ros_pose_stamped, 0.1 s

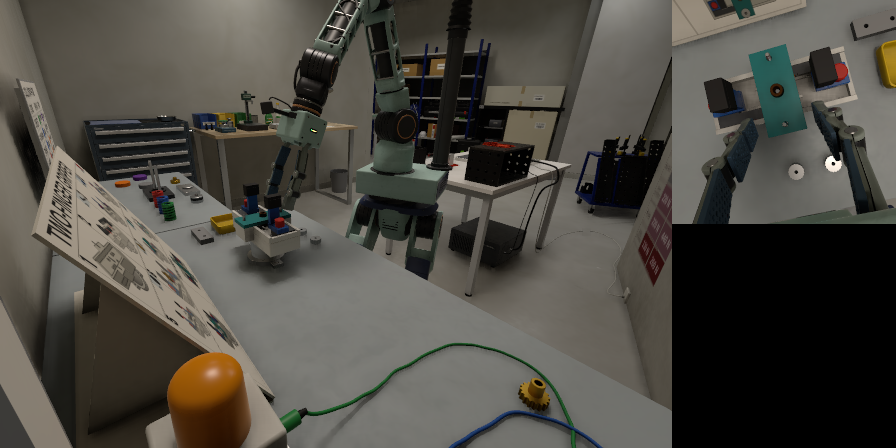R 529 -96 137, 35 -16 -92, -41 -91 1, 67. Base. Camera 1062 319 349, -82 -42 -38, -46 89 1
pose: {position: {x: 0.5286, y: -0.0958, z: 0.1371}, orientation: {x: 0.959, y: -0.206, z: 0.190, w: 0.044}}
gripper: {position: 0.0667}
base: {forward: 0.0000, left: 0.0000, turn_left: 0.000}

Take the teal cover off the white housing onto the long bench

pose: {position: {x: 0.5308, y: -0.0968, z: 0.1262}, orientation: {x: 0.959, y: -0.205, z: 0.191, w: 0.044}}
gripper: {position: 0.0635}
base: {forward: -0.0002, left: -0.0002, turn_left: 0.000}
